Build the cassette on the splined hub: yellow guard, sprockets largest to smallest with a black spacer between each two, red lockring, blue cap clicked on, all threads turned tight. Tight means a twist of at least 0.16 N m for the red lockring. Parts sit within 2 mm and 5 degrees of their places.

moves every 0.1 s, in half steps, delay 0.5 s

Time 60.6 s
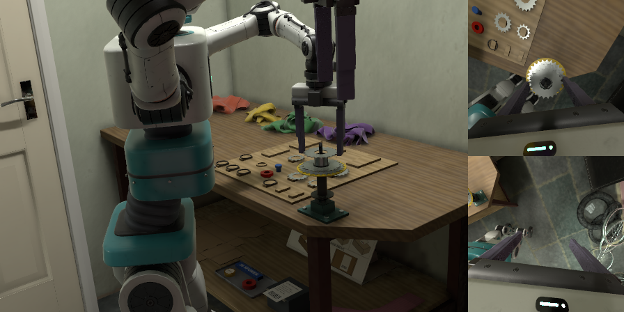C518 R536551475500600500507500400128e471514452 L547621605500600500591500460088e520541674

L500516500
L500506500
hold
hold
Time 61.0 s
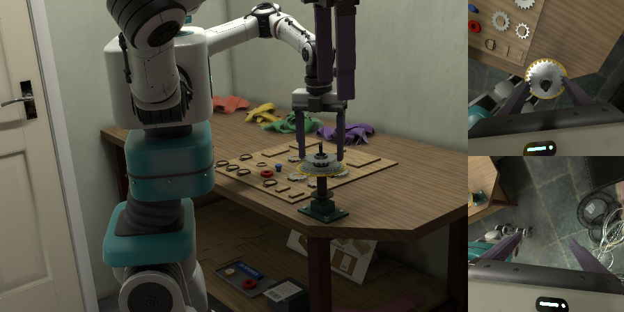C518 R536551475500600500507500400128e471514453 L547625605500600501591500459088e521543674

L500500500500500500510
hold
hold
hold
hold
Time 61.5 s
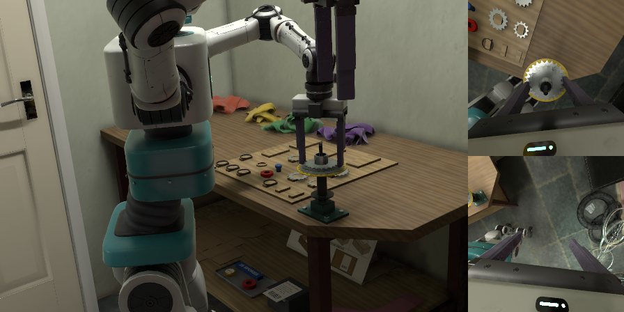C518 R536551475500600500507500400128e471514453 L547628605500600500591500459088e521544673

hold
L500494500
L500470500
L500444500
L498430502
L497428506
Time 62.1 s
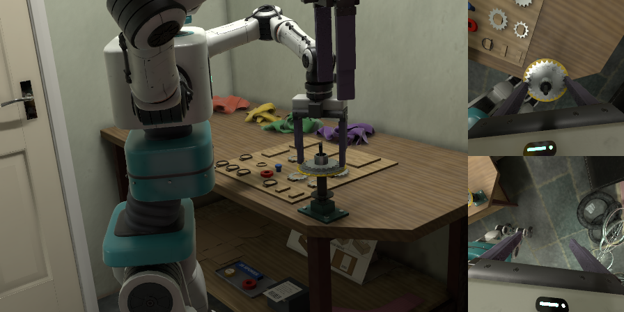C518 R536551475500600500507500400128e471514453 L547628605500600500591500459098e521544673

L488448519e480472518
L478476536e473484533
L465500554e465500548
L460518566500502502460
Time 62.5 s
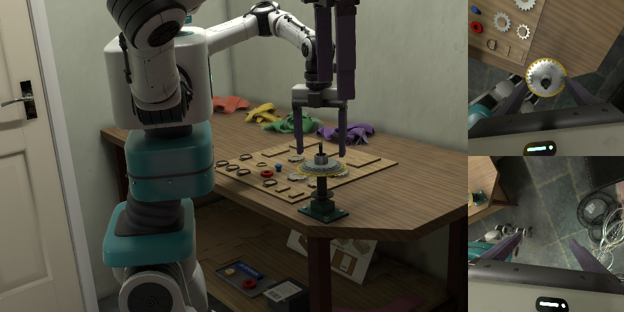C518 R536551475500600500507500400128e471514453 L547620605500600500591500459098e520542674

L459540568500502502460
L458558566500500500460
L458566564
L458566564
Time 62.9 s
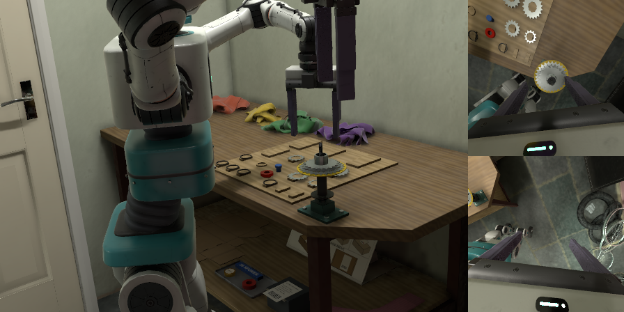C518 R536551475500600500507500400128e471514453 L543611611500600500591500459098e515536679

L460564562502500502470
L460566564e444530540
L460566564
L460564562500500500500
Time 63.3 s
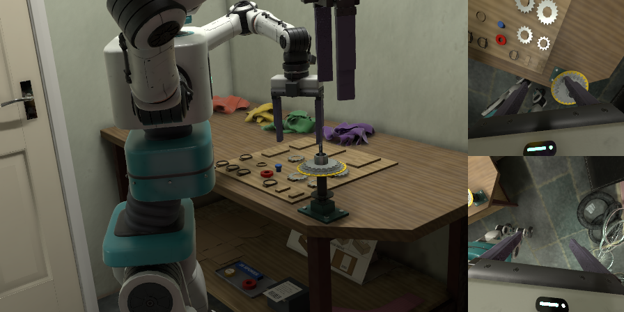C518 R536551475500600500507500400128e471514453 L535619624500600500591500459098e505542693

L462562562
L464558558
L470548545
L479534532
